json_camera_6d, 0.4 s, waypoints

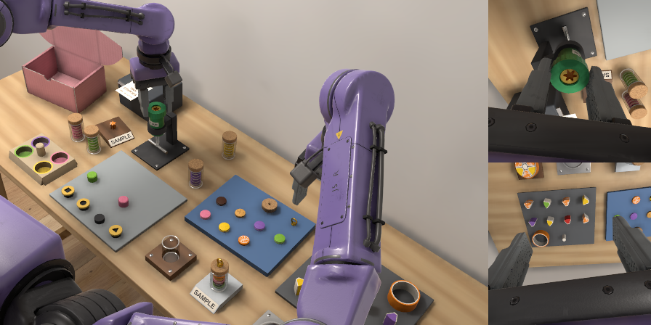R 129 72 918, -7 72 69, -82 -44 38, 94. L -193 -122 1338, -7 72 69, -93 20 -31, 42. Base. Camera 983, 7 -72 -69
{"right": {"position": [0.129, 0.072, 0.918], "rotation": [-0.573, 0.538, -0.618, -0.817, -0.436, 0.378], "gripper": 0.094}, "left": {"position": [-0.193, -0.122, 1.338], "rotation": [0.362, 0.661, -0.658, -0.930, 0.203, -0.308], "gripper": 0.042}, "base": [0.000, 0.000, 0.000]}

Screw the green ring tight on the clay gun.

{"right": {"position": [0.129, 0.072, 0.918], "rotation": [-0.573, 0.537, -0.618, -0.817, -0.436, 0.378], "gripper": 0.094}, "left": {"position": [-0.193, -0.122, 1.338], "rotation": [-0.624, 0.505, -0.596, -0.779, -0.464, 0.422], "gripper": 0.034}, "base": [0.000, 0.000, 0.000]}
